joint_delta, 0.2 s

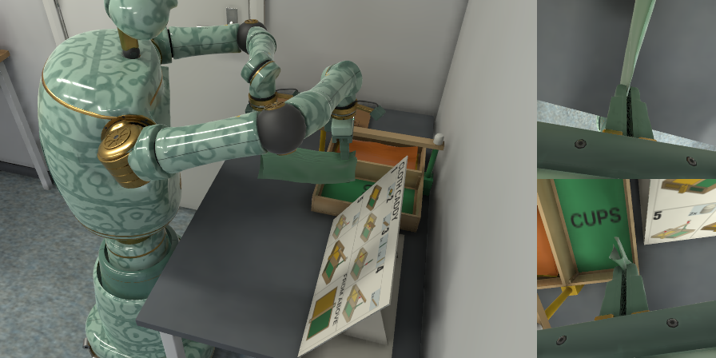R joints 121 21 -112 83 -104 92 -129, 581 -118 211, 13 -5 -99, -35 -94 0, 3. L joints 100 5 -80 105 130 -122 121, 394 -49 210, 7 -3 -100, -35 -94 1, 3. Torso joints 268. Base. Camera 232 -1028 971, 12 74 -66, 99 -17 0

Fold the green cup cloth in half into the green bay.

R501501500503499500502503 L501500500502501500502502 B515508503
